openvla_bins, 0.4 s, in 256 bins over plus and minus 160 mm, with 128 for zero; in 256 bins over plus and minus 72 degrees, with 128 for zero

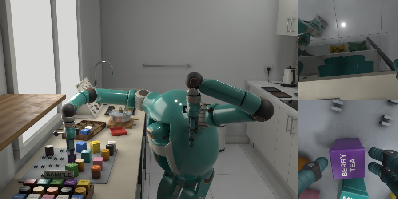R -408 283 1682, 1 97 23, -30 -22 93, 57, tips 0 -38 145, 12 37 146, -12 37 147. L 180 153 1335, 0 97 23, -18 22 -96, 126, tips 0 75 145, 12 -74 147, -12 -74 147. Base. Camera 722, 0 -97 -23

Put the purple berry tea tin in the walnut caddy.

128 131 129 128 128 128 114 128 130 128 128 126 128 128 126 128 128 128 128 128 128 128 255 128 128 128 128 128 128 128 128 128 128 128 128
